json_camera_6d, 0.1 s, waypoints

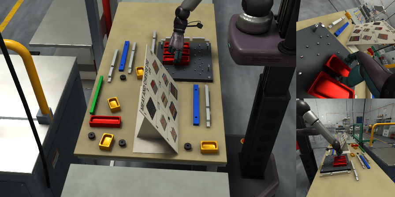R 149 -215 1871, -15 70 70, -9 69 -72, 40, tips 15 19 124, 24 74 125, 7 74 125, -10 42 56, -22 42 51. Base. Camera 2058, -3 -72 -70
{"arm": {"position": [0.149, -0.215, 1.871], "rotation": [0.984, 0.173, 0.041, -0.092, 0.691, -0.717], "gripper": 0.040, "thumb": [0.015, 0.019, 0.124], "index": [0.024, 0.074, 0.125], "middle": [0.007, 0.074, 0.125], "ring": [-0.010, 0.042, 0.056], "little": [-0.022, 0.042, 0.051]}, "base": [0.000, 0.000, 0.000]}

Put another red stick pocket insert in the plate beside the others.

{"arm": {"position": [0.149, -0.215, 1.871], "rotation": [0.986, 0.165, 0.034, -0.091, 0.692, -0.716], "gripper": 0.026, "thumb": [0.016, 0.019, 0.124], "index": [0.024, 0.074, 0.126], "middle": [0.007, 0.073, 0.125], "ring": [-0.010, 0.041, 0.057], "little": [-0.022, 0.042, 0.050]}, "base": [0.000, -0.001, 0.000]}
